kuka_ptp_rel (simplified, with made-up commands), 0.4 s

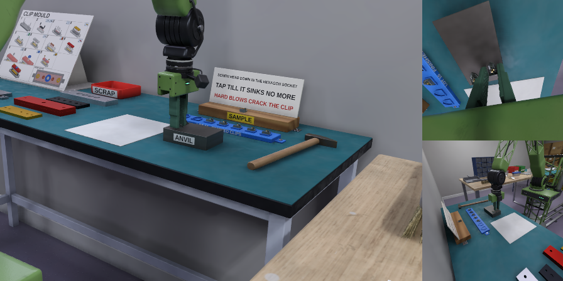R joints -6 37 114 0 29 97, 770 71 35, 0 0 -100, -100 3 0, 19. Torso joints 555. Camera -125 -510 338, 84 46 -30, 49 -87 5

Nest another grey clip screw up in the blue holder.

PTP_REL {A1 -0.21, A2 -0.83, A3 -2.57, A4 -0.03, A5 3.51, A6 -9.16}
GRIP(16.6)
